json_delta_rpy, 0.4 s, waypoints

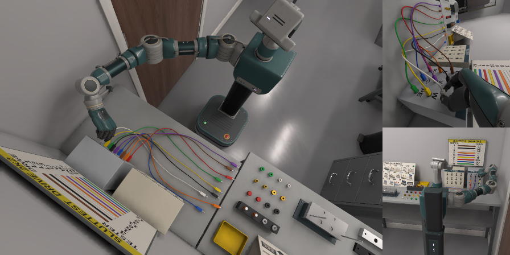R 709 -374 178, 68 2 -73, -2 100 0, 0, tips 16 37 123, 18 58 125, 6 45 62, -10 43 56, -22 42 51. Base. Camera 704 -1 1003, -28 -11 -95, -55 84 6

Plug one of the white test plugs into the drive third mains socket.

{"arm": {"position": {"x": 4.7, "y": -0.3, "z": 0.4}, "thumb": {"thumb_x": 3.0, "thumb_y": 27.0, "thumb_z": -13.0}, "index": {"index_x": 4.0, "index_y": -27.0, "index_z": -14.0}, "middle": {"middle_x": 0.0, "middle_y": -0.7, "middle_z": 0.9}, "ring": {"ring_x": -0.1, "ring_y": 0.2, "ring_z": -0.2}, "little": {"little_x": 0.5, "little_y": -0.5, "little_z": 0.6}}, "base": {"forward": -0.1, "left": 0.0, "turn_left": 0.0}}
